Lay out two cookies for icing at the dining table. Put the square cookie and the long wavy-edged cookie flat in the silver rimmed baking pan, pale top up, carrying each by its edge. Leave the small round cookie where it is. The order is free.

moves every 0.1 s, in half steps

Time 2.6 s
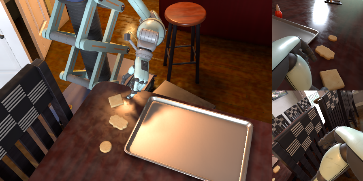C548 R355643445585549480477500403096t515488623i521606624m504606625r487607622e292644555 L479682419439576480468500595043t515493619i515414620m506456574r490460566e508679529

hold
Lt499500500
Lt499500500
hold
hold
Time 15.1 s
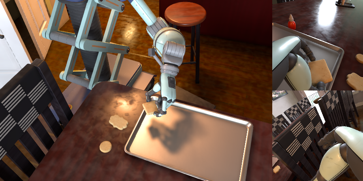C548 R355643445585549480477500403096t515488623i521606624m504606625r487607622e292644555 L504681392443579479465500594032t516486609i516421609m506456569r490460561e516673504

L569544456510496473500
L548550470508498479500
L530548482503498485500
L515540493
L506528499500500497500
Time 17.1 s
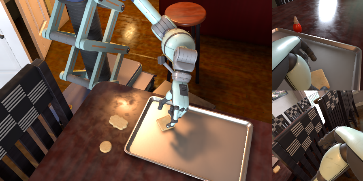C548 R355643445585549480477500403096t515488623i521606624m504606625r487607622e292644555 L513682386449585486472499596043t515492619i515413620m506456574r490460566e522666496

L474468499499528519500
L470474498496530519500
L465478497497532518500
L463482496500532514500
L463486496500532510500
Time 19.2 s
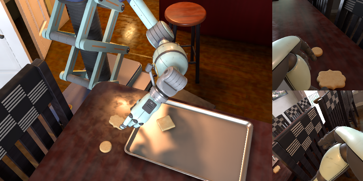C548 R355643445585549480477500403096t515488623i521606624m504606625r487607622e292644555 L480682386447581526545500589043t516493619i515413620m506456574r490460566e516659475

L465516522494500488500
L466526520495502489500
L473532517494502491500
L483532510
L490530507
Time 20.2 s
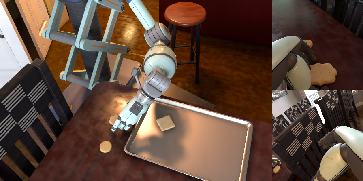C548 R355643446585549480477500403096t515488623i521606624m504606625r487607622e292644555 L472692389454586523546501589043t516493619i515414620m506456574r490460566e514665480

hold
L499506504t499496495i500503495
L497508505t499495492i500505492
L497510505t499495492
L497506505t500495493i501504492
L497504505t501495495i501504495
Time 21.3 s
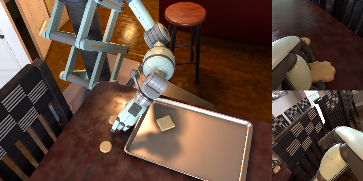C548 R355643446585549480477500403096t515488623i521606624m504606625r487607622e292644555 L471694390454586523545501589030t516484607i516421608m506456572r490460564e513666481

L500500503t499498500i500502500m500500497r500500497
hold
Lm500500498r500499498
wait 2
L500496503
L500490503
L500482503
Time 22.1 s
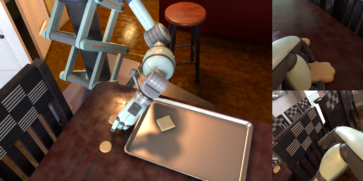C548 R355643445585549480477500403096t515488623i521606624m504606625r487607622e292644555 L471693390454586523546501589030t515484608i516421609m506456569r490459561e514666481

L502476501
L502470501
L500470503
L500478503
hold
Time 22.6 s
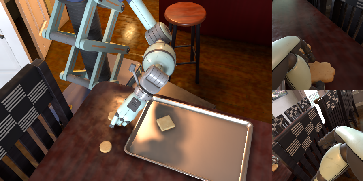C548 R355643445585549480477500403096t515488623i521606624m504606625r487607622e292644555 L471687390454586523546501589030t515484608i516421609m506456569r490459561e515664480

hold
hold
L508484499502496501500
L519468494502494501500
L535460486503486507500
L550466479505480511500
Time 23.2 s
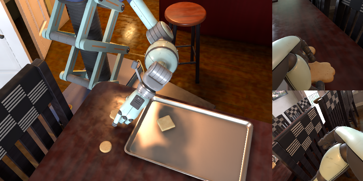C548 R355643445585549480477500403096t515488623i521606624m504606625r487607622e292644555 L474682388451585521541500591030t515484608i516421609m506456569r490459561e516662479

L559476476506474516500
L561480473506472519500
L563488474504470518500
L560490474504468515500
L559494476502468514500
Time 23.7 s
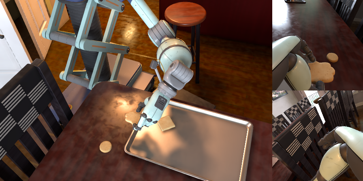C548 R355643445585549480477500403096t515488623i521606624m504606625r487607622e292644555 L490678381435575511516500599030t515484608i516421609m506456569r490459561e518661479

L560498474502466511500
L563502474501466506500
L563502474500466500500
L563504474500466493500
L560508474500466486500
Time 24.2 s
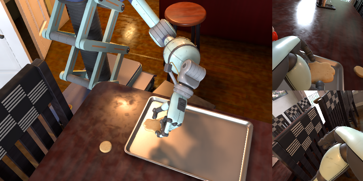C548 R355643445585549480477500403096t515488623i521606624m504606625r487607622e292644555 L506679372432573491486499599030t515484608i516421609m506456569r490459561e519660480

L557514475501468481500
L554518472505472479500
L554528472506476477500
L553536474505482479500
L542546483506490485500
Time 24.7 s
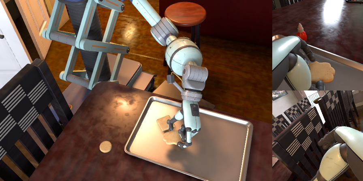C548 R355643445585549480477500403096t515488623i521606624m504606625r487607622e292644555 L521686364450584481464500593030t515484608i516421609m506456569r490459561e521657478

L528544488504496491500
L515536496502498494500
L504526501
L500514503
hold
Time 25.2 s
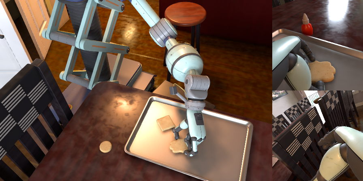C548 R355643446585549480477500403096t515488623i521606624m504606625r487607622e292644555 L525694362454587481462500592030t515484608i516421609m506456569r490459561e519656475

hold
hold
L499500504t500499500i500501500
L499496504t499500500i500500501
L501494506t500501501i500500501
L504492505t500501502i500499502
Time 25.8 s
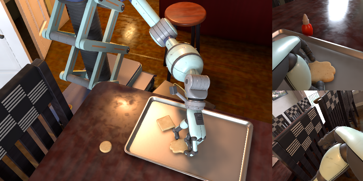C548 R355643445585549480477500403096t515488623i521606624m504606625r487607622e292644555 L525693362455587481462500592031t515484608i516420609m506456569r490459561e520656475

L504490505t500502502i500499502
L504486505t500502503i500498503
L504480505t499505507i499496507m500500502r500501502
L504472505t500508512i500492512m500500504r500501503
L499460509t500510512i500494511m500500504r500501504
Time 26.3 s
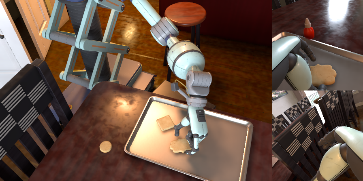C548 R355643445585549480477500403096t515488623i521606624m504606625r487607622e292644555 L526689363454587481462500592040t515491617i515414618m506456571r490460563e521655475

L496448517499500502500t500508508i500493507m500500503r500500503
L491438530495500511500t501504503i500495503
L487436545492500521500t501502501r500500501
L483440554489502529500t500502500i500499500
L481446558488502531500
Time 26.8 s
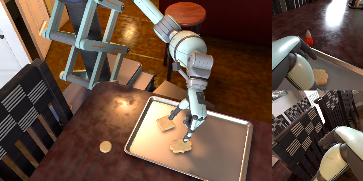C548 R355643446585549480477500403096t515488623i521606624m504606625r487607622e292644555 L523674371444580477462500592053t516499625i515406626m506456574r490460566e524658483

L484454557489502529500
L483462554491500526500
L486468547493500520500
L488478538495500514500
L494486523497502508500
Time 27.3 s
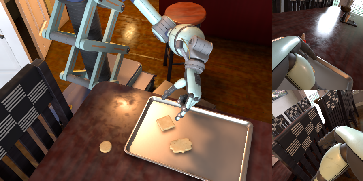C548 R355643445585549480477500403096t515488623i521606624m504606625r487607622e292644555 L519664383430565471461500592054t515500624i515406625m506456574r490460566e522665493

hold
hold
hold
hold
L500498503
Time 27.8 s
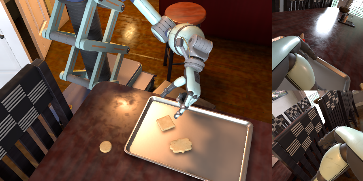C548 R355643445585549480477500403096t515488623i521606624m504606625r487607622e292644555 L518664384429565471462500593054t515500624i515406625m506456574r490460566e522666494

L499498502
hold
hold
L500498503
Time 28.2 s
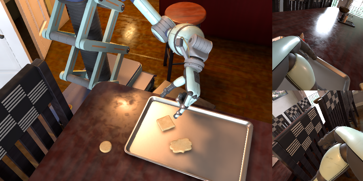C548 R355643445585549480477500403096t515488623i521606624m504606625r487607622e292644555 L518664384429565471462500593054t515500624i515406625m506456574r490460566e522666494

hold
hold
hold
hold
hold
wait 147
done
